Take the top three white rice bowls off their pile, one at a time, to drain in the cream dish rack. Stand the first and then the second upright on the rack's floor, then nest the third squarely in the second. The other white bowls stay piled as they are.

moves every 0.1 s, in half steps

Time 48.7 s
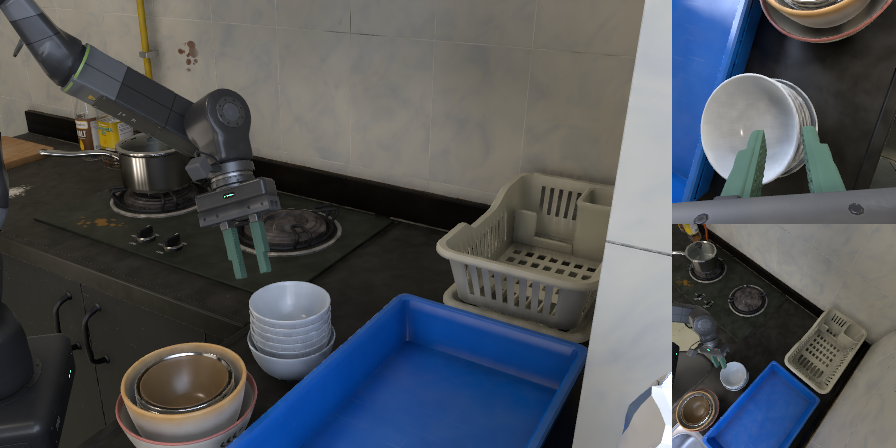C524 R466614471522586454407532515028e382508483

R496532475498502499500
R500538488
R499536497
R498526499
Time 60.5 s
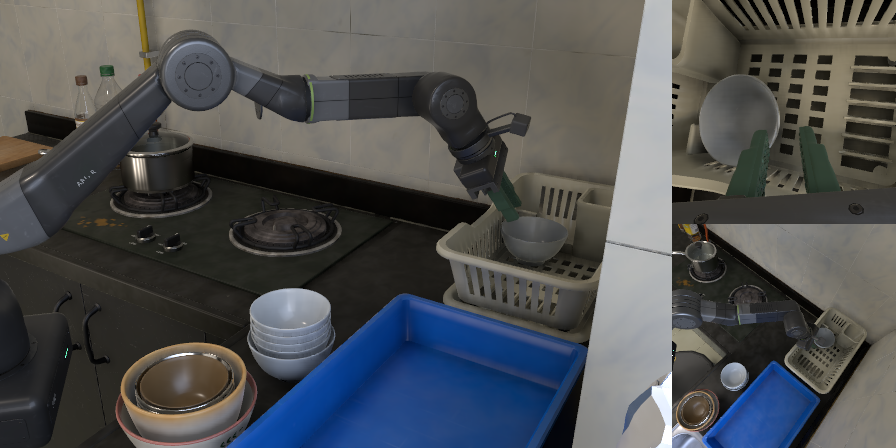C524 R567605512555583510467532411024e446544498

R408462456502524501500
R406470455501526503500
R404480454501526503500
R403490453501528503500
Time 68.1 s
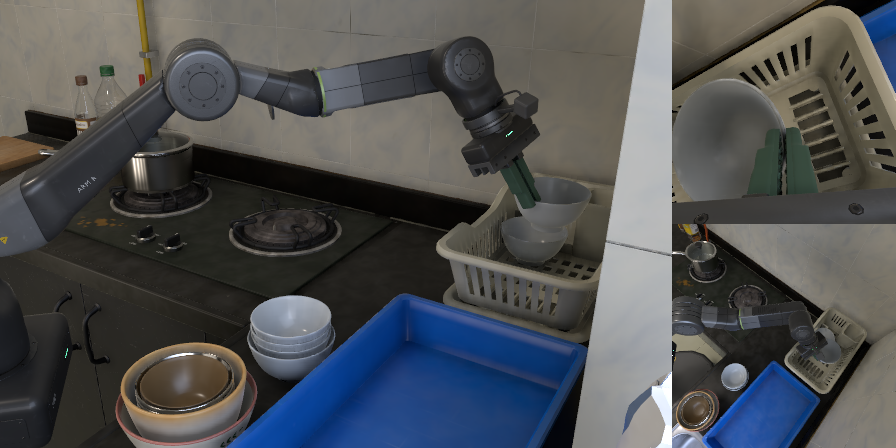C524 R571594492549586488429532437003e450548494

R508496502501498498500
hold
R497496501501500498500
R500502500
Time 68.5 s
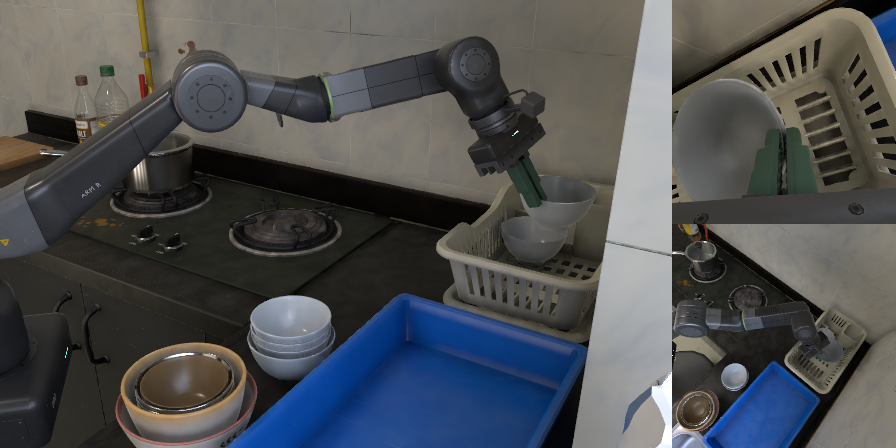C524 R572594492550586489430533437003e451550494

R505524498
R514548496
R519570494
R519576494
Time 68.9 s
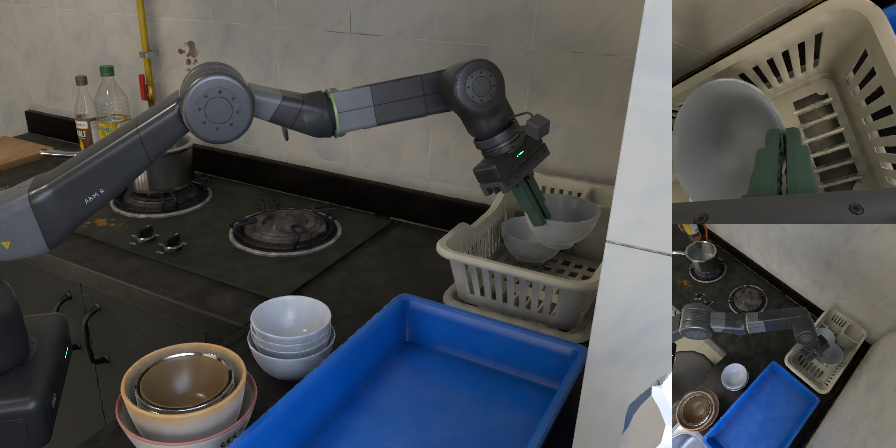C524 R576604492550586488429532437003e454556494

R514572496498500499500
R505562498
R500554500
R498544499
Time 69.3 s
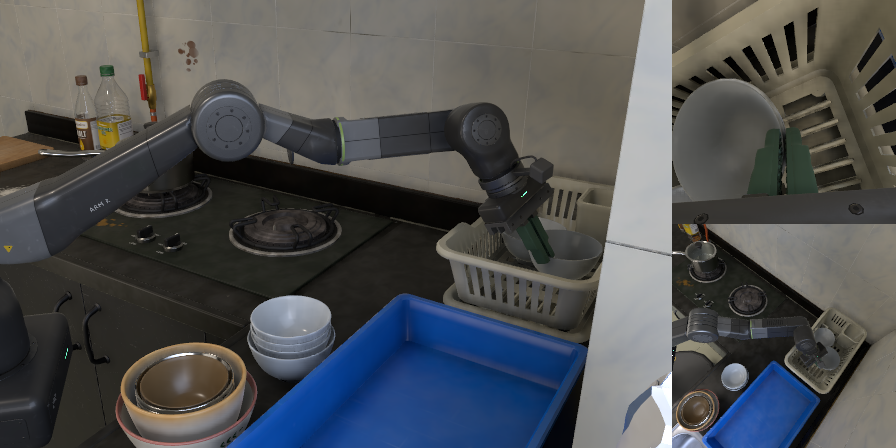C524 R578619491550586488429532437003e456561494

R498532499
R498522499500500500521
R497512501
hold
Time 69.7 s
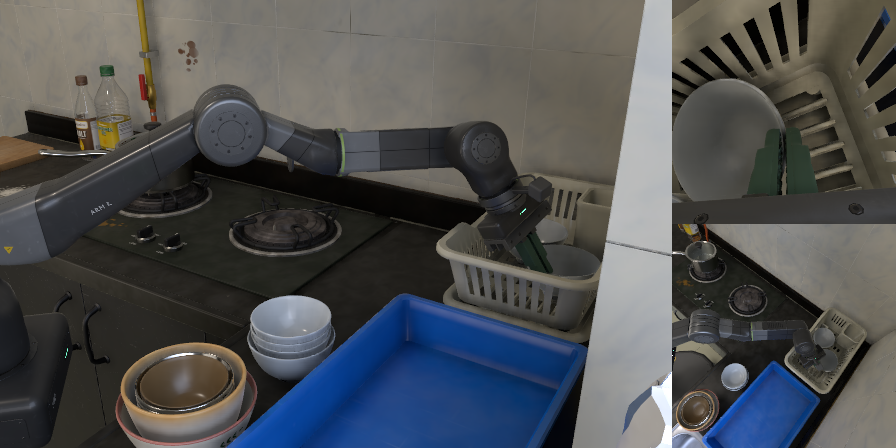C524 R578624491550586487429532437003e457563494

hold
hold
hold
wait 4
R496496500
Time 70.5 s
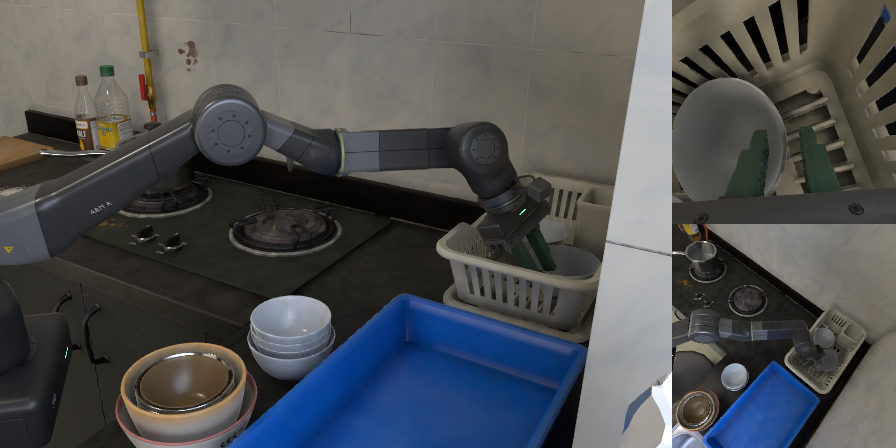C524 R578625491550586488429532437024e457563495

hold
hold
hold
R490470501
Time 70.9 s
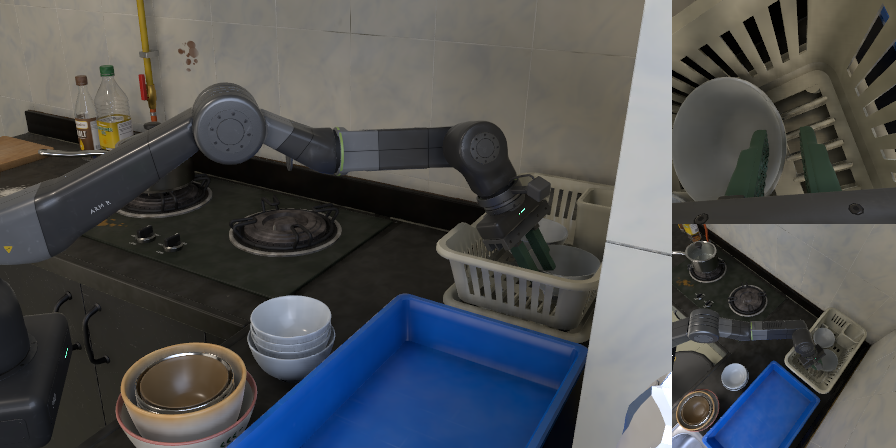C524 R577624491550586488429532437024e457562495

R478438502
R459416500500504500500
R443418496500508500500
R423430490500514500500
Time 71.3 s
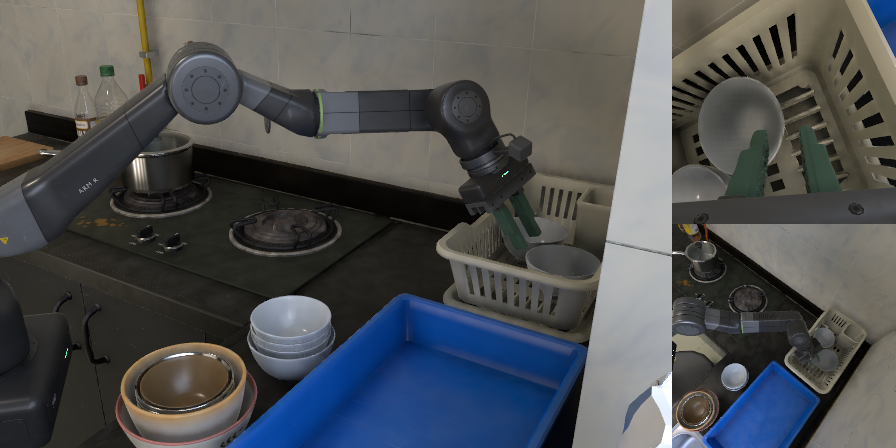C524 R568607491550586486427532440024e449547494

R408450484502518501500
R401464480502520501500
R398474478500524500500
R394486476500526500500
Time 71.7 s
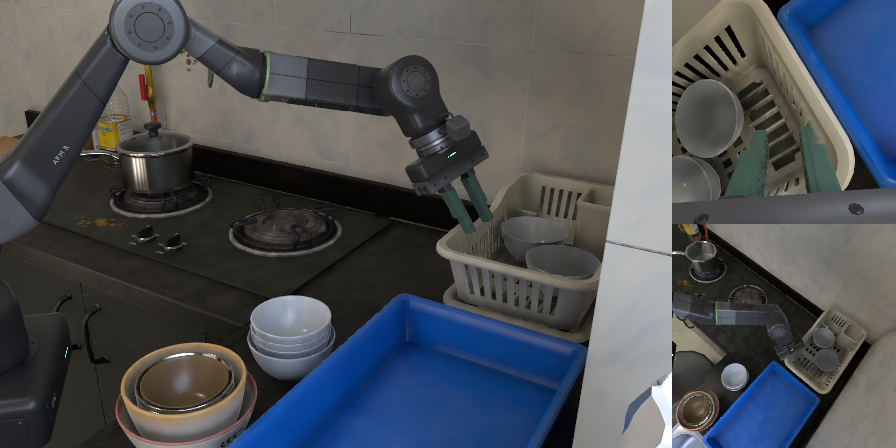C524 R547601486547586478418533453024e433527492

R392496477499526502500
R393504475499526502500
R393510478500528500500
R395518479500528500500
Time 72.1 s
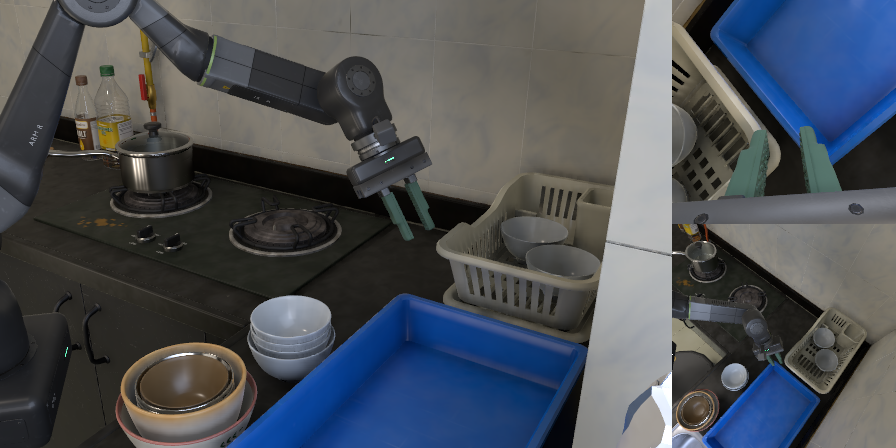C524 R524602481542585470411533470024e419514490

R396522477499528502500
R396524477501528503500
R395526479502528501500
R395528479500528500500
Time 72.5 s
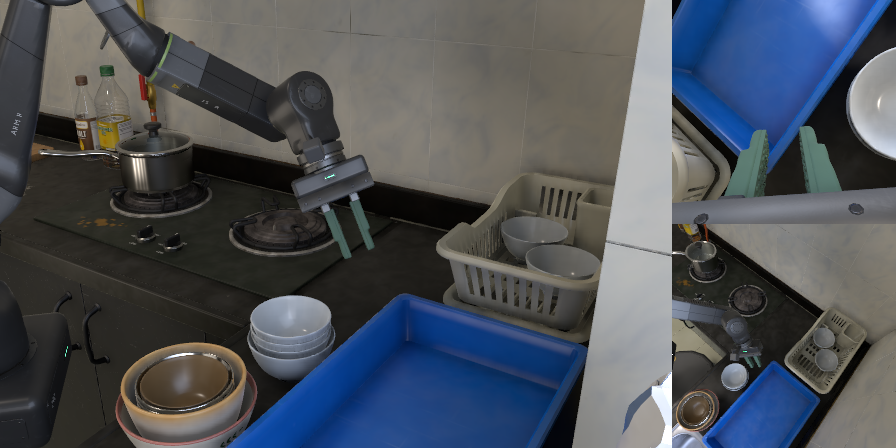C524 R502608477535586462406533489024e407507488

R396528477499526502500
R396526477499524502500
R398526478500522500500
R405524482500520500500
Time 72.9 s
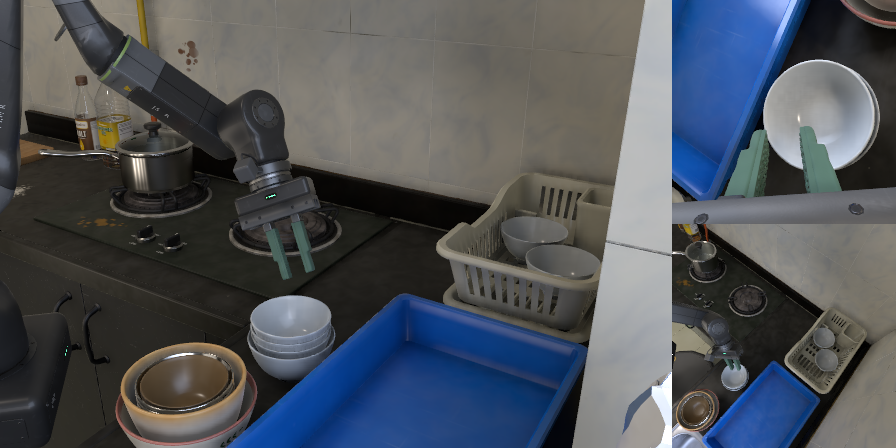C524 R480614472528586456406533505024e398503487

R416522483499516502500
R428518485499512502500
R442516489502510501500
R467508493
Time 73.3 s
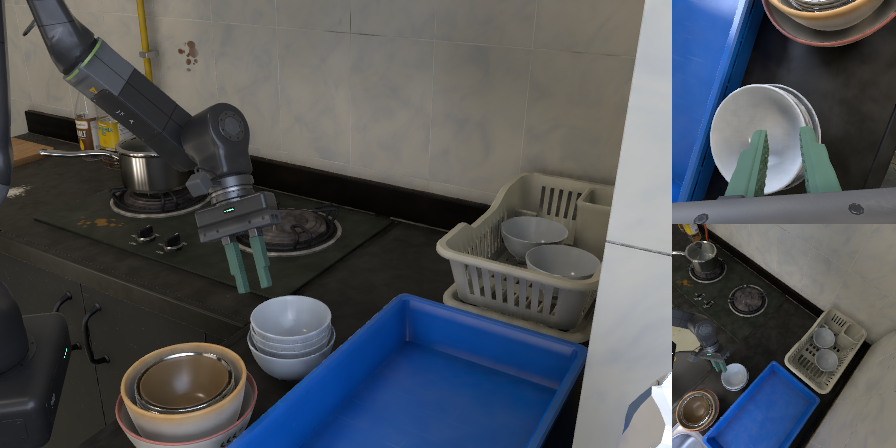C524 R466618469524586454407533513024e392500485

hold
R498500499
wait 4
R500500500
hold
hold
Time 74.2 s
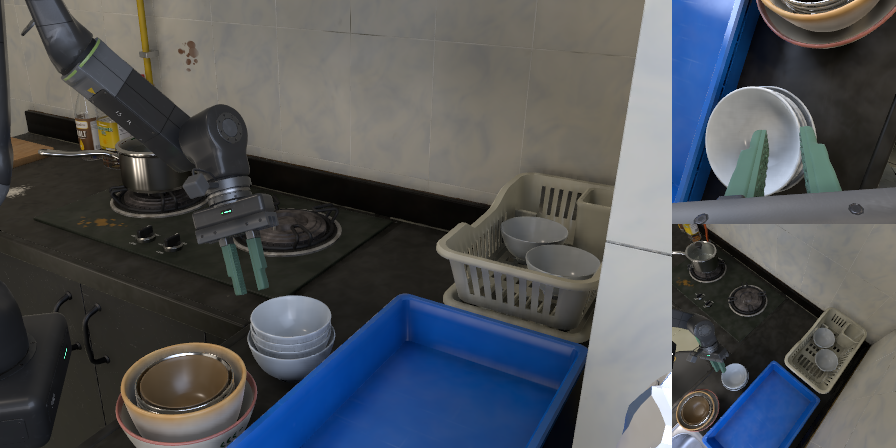C524 R466618469523586454406533513024e392500485

hold
R500526500
R498552499
R498554499
R499540502
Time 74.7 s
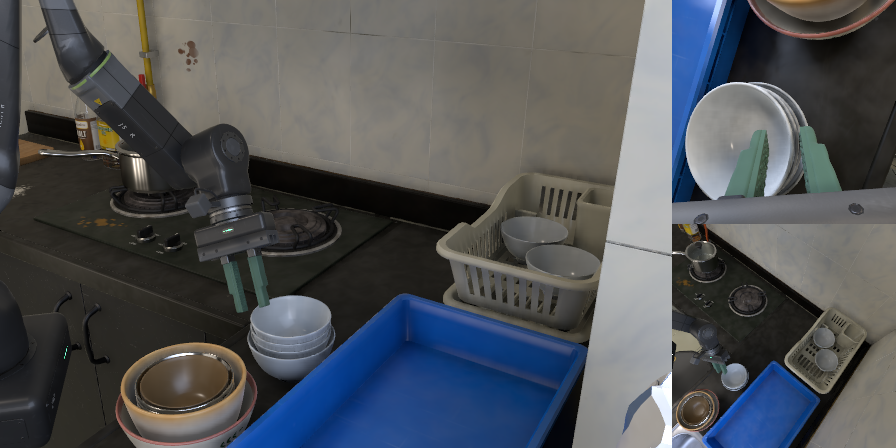C524 R466625469523586454406532514024e398503487

R497522501
hold
R498498499500500500500
R500498500500500500476
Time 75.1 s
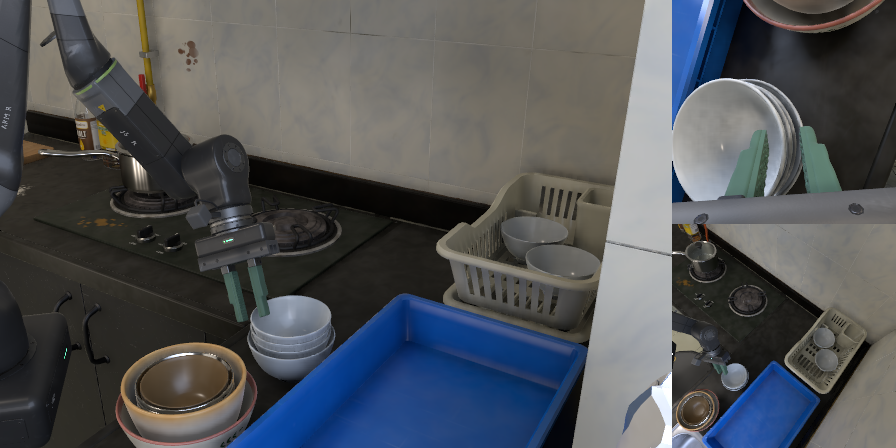C524 R466629469523586454406533514024e401504488

hold
hold
hold
hold
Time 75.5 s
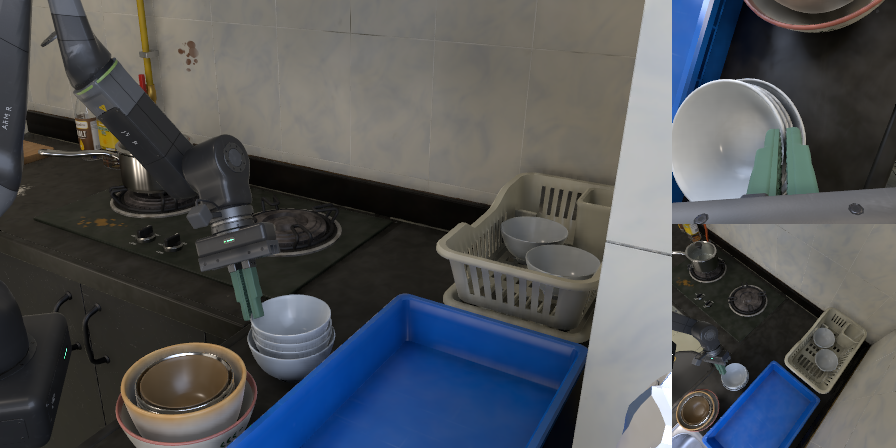C524 R466629469523586454406532514004e401504488

hold
hold
hold
R498468499
R502438501
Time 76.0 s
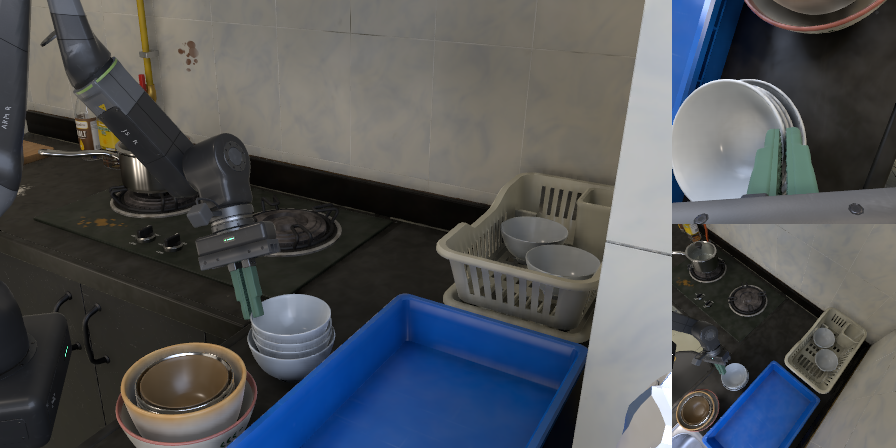C524 R466627469523586454406532513004e399503488

R518418505498496499500
R538414510498492499500
R563428514500488500500
R582444518500484500500
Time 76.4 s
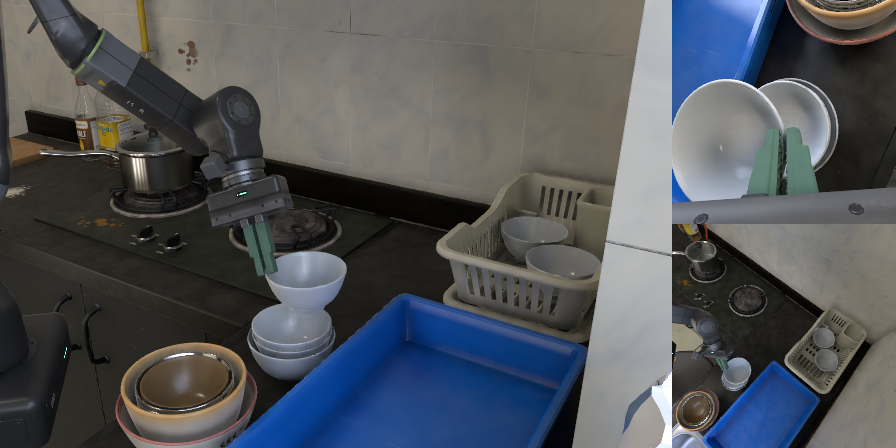C524 R474610471525586456406532508004e391500485

R592456519499480497500
R592458519499476497500
R592458519499474497500
R593460517499474497500
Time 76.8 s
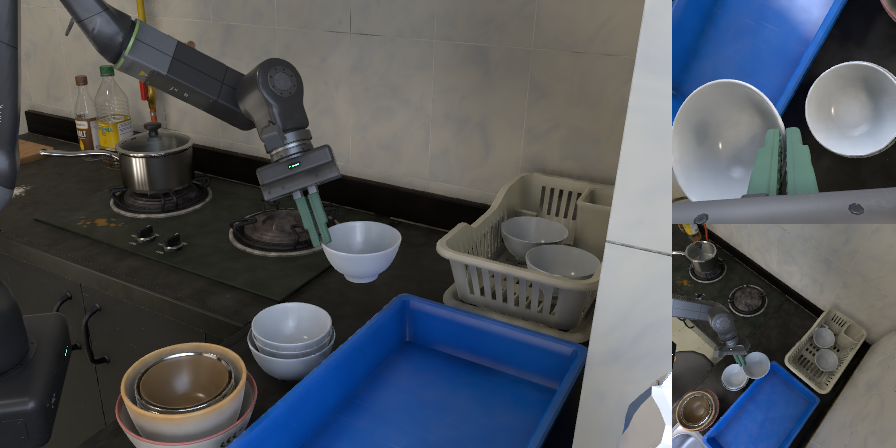C524 R494601475532586460406532492004e398503486

R595464518501474498500
R597468519501472498500
R600472518499472497500
R601476519499472497500
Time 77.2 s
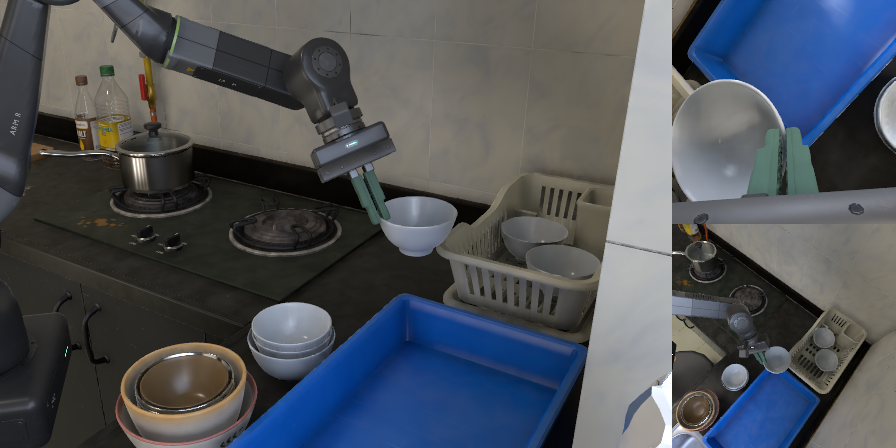C524 R516595479540586468409532473004e409508488

R603482520501472498500
R603488520501472498500
R603492520499474497500
R602496522499474497500
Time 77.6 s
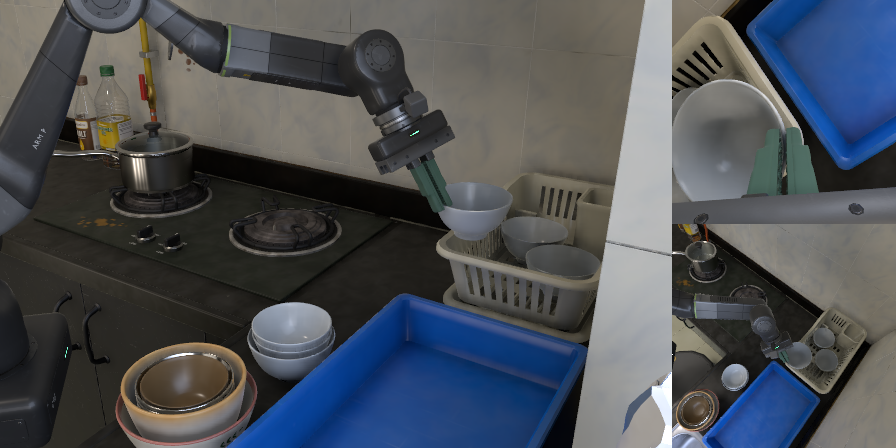C524 R535592483545586476415532457004e423518490

R602500522501476498500
R602502522501478498500
R595504523501482498500
R584506521501484498500
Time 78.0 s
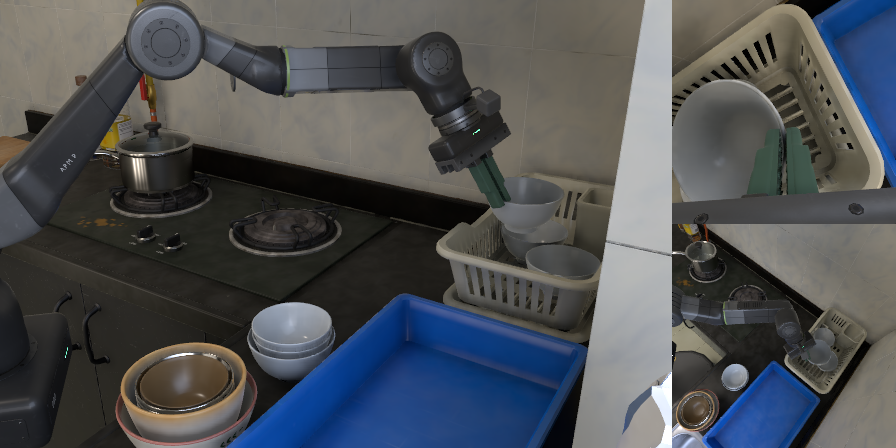C524 R560593489548586485425532442004e440534492

R570504518500488496500
R556504515500492496500
R529500509501494498500
hold
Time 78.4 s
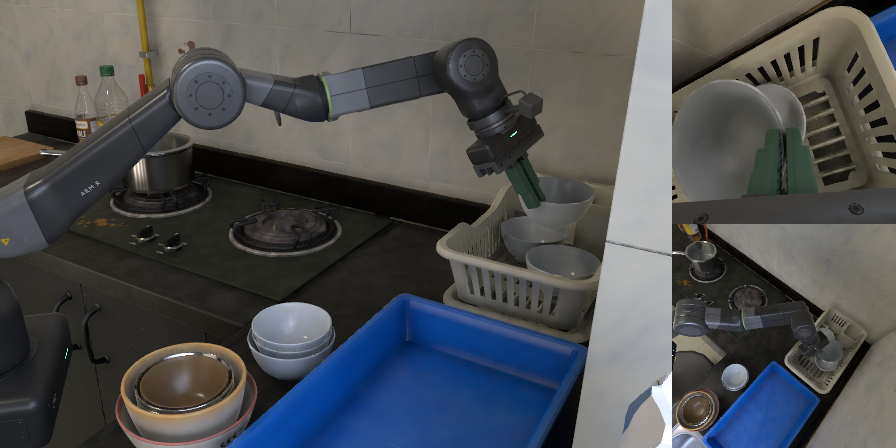C524 R572595493550586488429532437004e451550494

R498494499
hold
hold
R509528496
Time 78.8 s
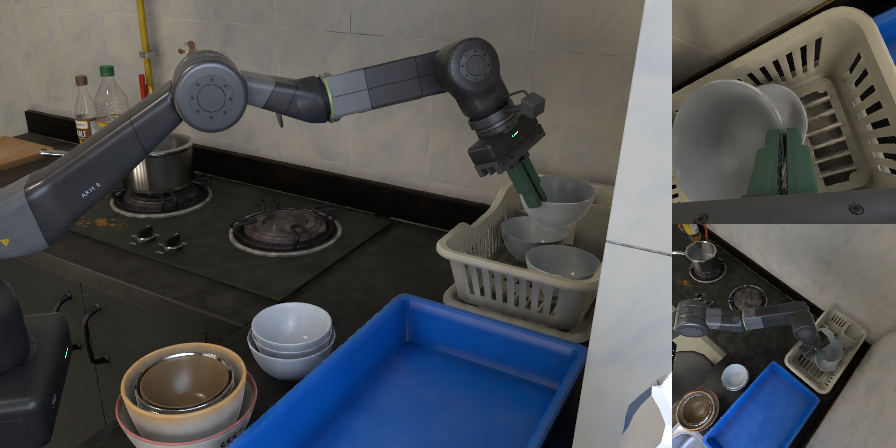C524 R573595492550586488430532437004e451550494

R520560493499500502500
R524580493496500503500
R519578494496500503500
R509568496
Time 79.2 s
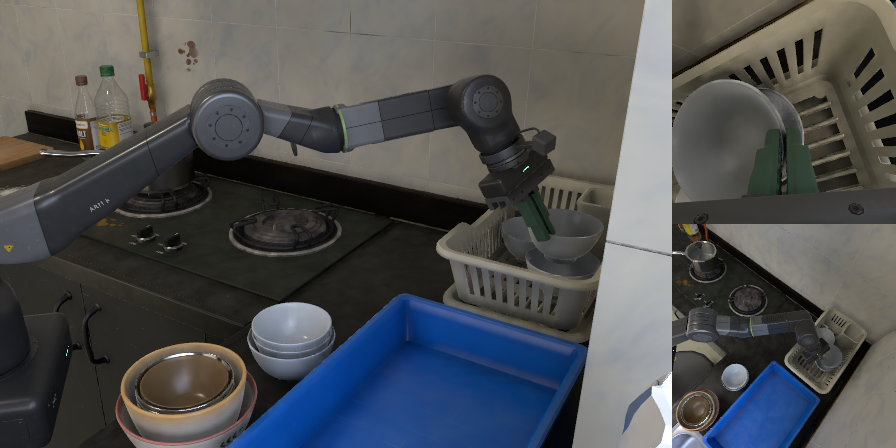C524 R577608491548586487429530436004e457562495

R502558496
R498542499
R497530501500500500520
R497516501
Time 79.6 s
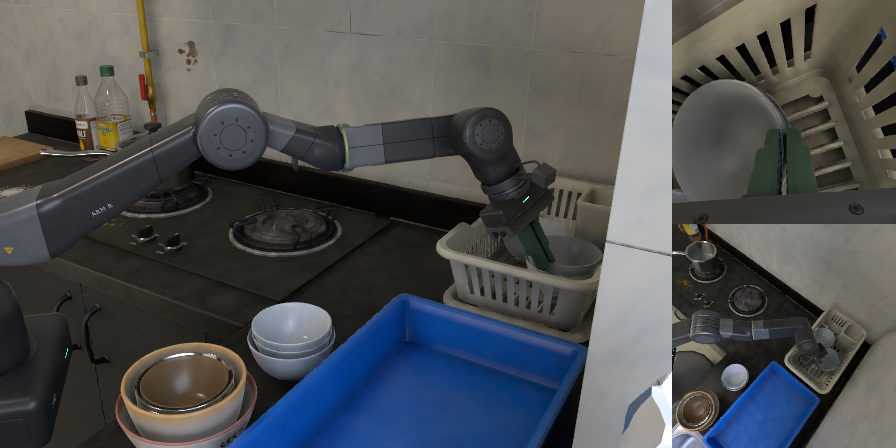C524 R578620491548587486429529436004e458565495

hold
hold
hold
hold
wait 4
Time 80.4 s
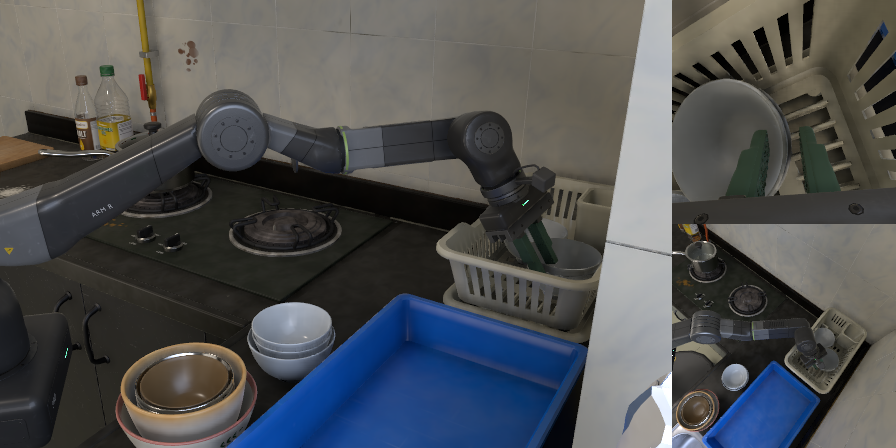C524 R578621491548587487429529436024e458565495

R496496500
hold
hold
hold
R491466500
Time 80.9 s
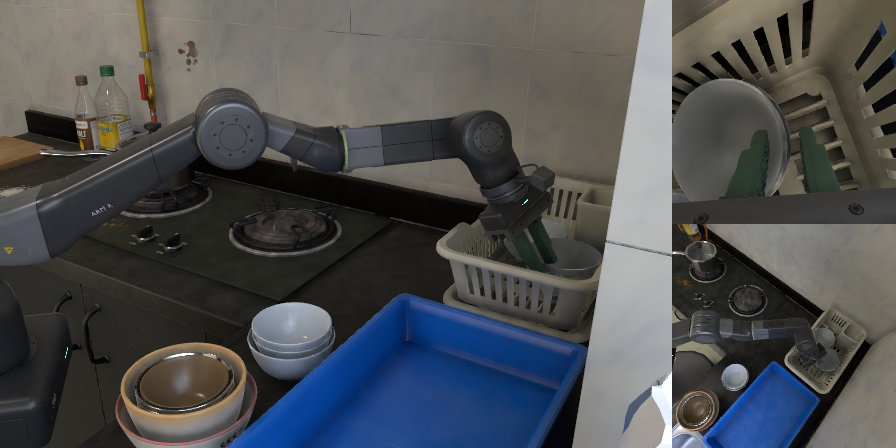C524 R578621491548587487429529436024e458564495

R484432500
R470408501
R455406498500500500518
R446410495
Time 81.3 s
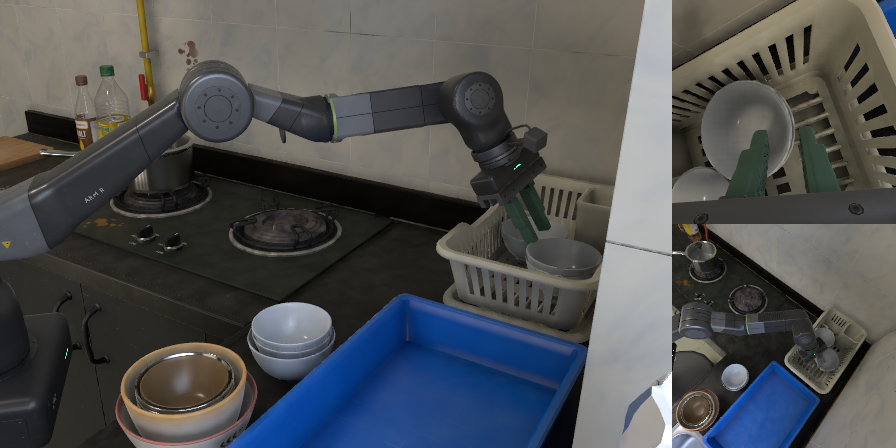C524 R574607491548587487429530436024e452551494

R440424492500500500536
R445440492
R455452494
R474474497
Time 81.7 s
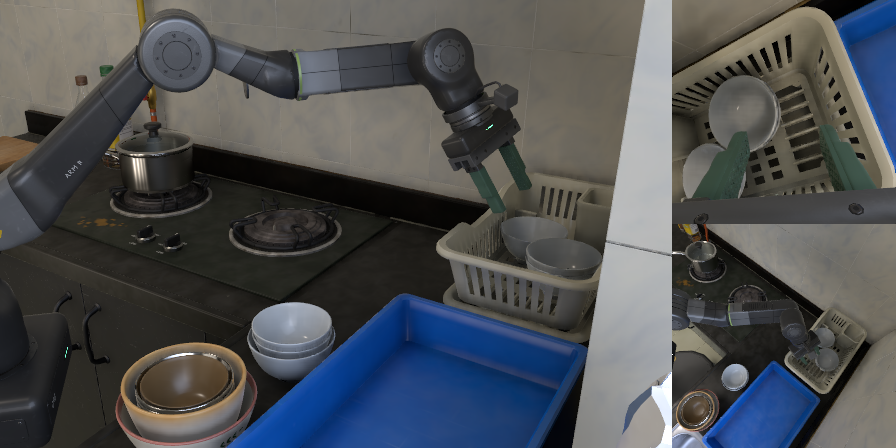C524 R561590489549586487429530436060e441535492

hold
R497500501
hold
hold
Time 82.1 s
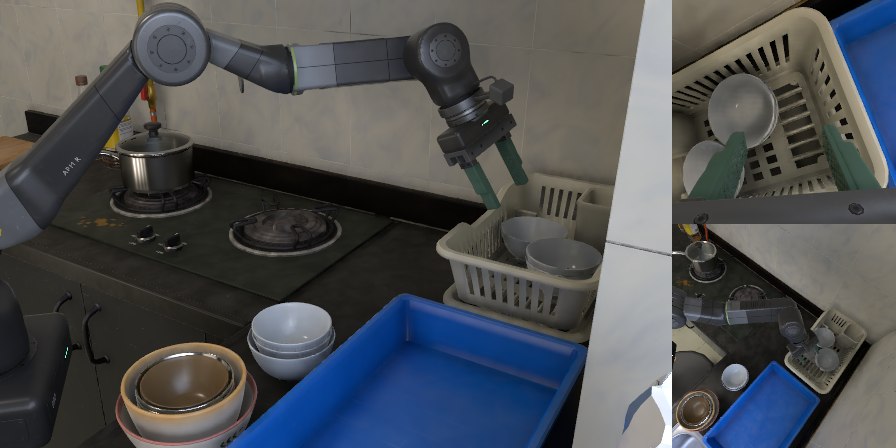C524 R560590489548587487429530436060e440534492

hold
R498498499
hold
hold
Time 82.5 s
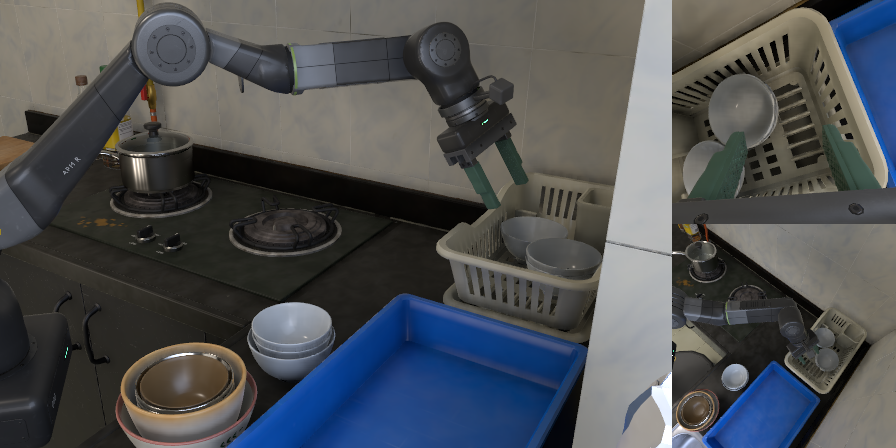C524 R560590489548587487429530436060e440534492

hold
hold
hold
hold
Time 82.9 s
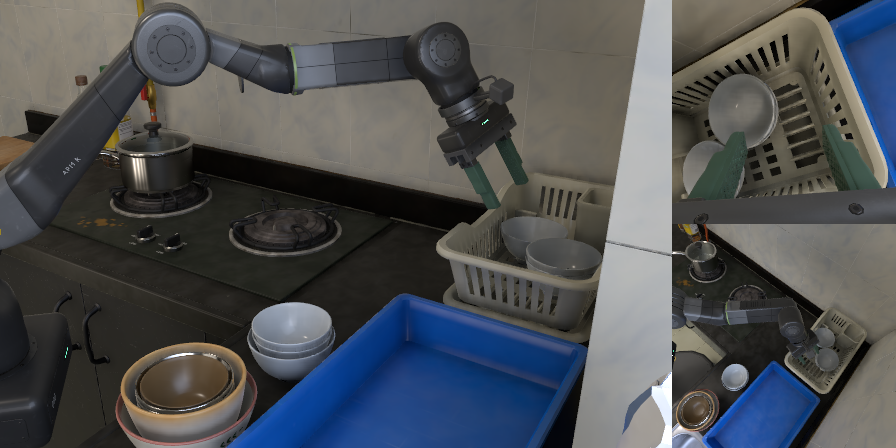C524 R560590489548587487429530436060e440534492

done
